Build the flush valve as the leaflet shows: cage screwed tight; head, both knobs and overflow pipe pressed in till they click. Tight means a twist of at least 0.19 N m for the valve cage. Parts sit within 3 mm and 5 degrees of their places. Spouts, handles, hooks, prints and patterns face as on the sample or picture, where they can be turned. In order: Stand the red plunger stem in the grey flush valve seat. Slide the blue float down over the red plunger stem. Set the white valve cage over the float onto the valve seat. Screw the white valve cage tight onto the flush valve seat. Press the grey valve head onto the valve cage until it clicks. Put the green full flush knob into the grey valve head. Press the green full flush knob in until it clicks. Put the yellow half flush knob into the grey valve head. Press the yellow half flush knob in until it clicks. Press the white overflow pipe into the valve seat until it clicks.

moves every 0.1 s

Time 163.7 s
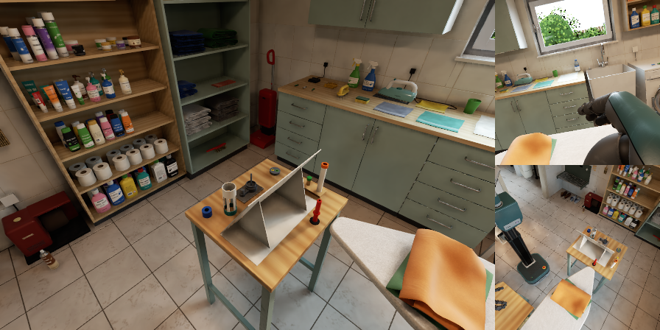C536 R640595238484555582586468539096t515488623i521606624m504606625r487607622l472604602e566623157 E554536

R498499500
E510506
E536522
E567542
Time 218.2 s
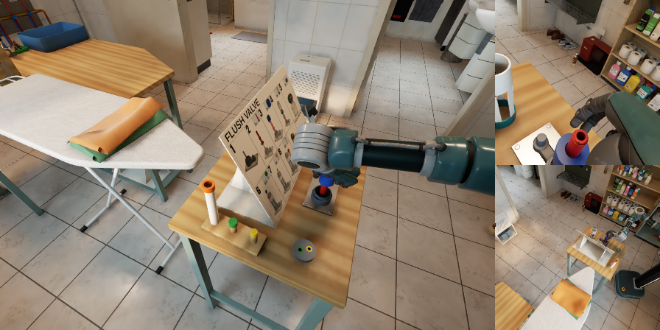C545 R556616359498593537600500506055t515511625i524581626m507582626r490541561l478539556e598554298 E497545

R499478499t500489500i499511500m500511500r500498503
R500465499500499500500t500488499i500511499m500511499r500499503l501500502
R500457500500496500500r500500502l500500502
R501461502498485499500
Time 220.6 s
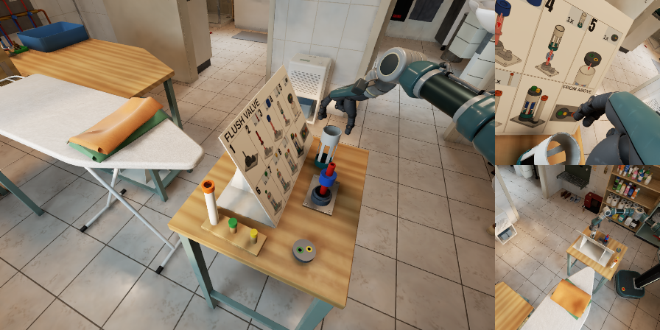C545 R566601398499600500445500583079t515500624i524594625m507594625r490540566l479539560e596554299 E497545

R499499498500500500500
hold
R499501499t500504500i500496500m500497500
R499505499t500506500i500494500m500494500
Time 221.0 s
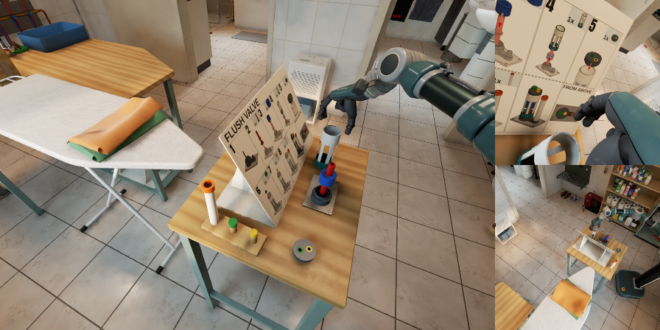C545 R566601398499600500445500583079t515500624i524594625m507594625r490540566l479539560e596554299 E497545

R499511500500500499500t500506500i500494500
R499517499t500506500i500494500m500495500
R499520499t500505500i500494500m500495500
R499517499t500505500i500494500m500495500
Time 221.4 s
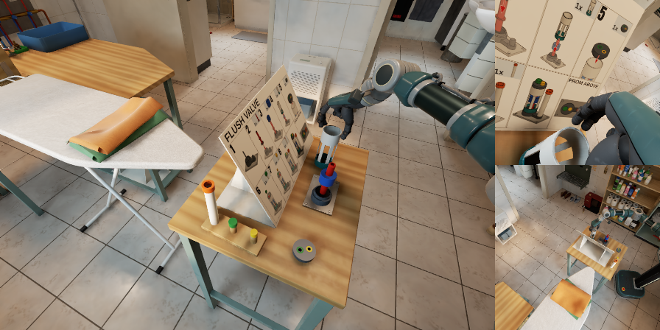C545 R566607398500600499445500583065t515507624i524586625m507587625r490540566l479539560e596557299 E497545

R499512498t500505500i500495500m500495500
R498506498t500505500i500495500m500495500
Rt500504500i500495500m500495500
Rt500504500i500495500m500495500
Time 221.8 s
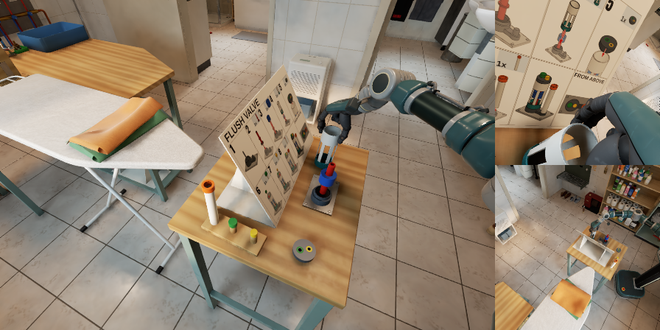C545 R566612398500600500445500583052t515512624i524579625m507580625r490540566l479539560e596559299 E497545

Rt500501500i499500500m500500501
Rt501509500i499497500m500498500r500500499l500500499
Rt501517498i499494499m500494498r500500497l501500497
Rt501521497i499490499m499491498
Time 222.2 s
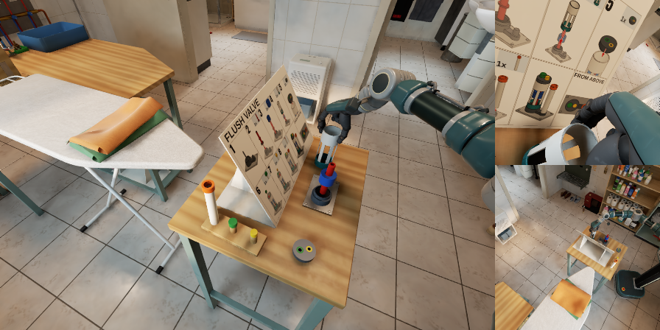C545 R566612398500600500445500583050t515514625i523579625m507580625r490540565l479539559e596559299 E497545

Rr500500497l501501497
Rt501520496i499488498m500489497r500500497l501500497
hold
Rr500500497l500500498
R499498498
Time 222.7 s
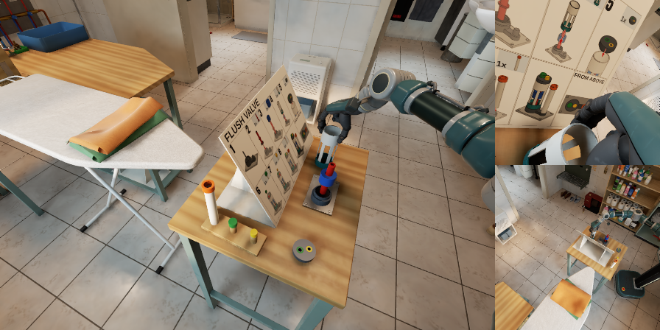C545 R566612398500600500445500583049t515514624i524578625m506579625r491540560l479539555e596559299 E497545

Rm500490498r500501497l500500498
hold
Rt501521497l500501498
Rr499501499
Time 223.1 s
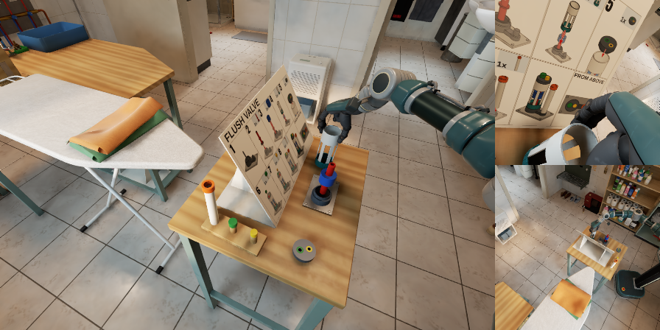C545 R566612398500600500445500583049t515514624i524578625m506579625r491541558l479540553e596559299 E497545

R499494499500498500500
R499486499500496500500e496494504
R498477497500489500500t502521496r500501499l500501499e494491506
R497472493500478500500
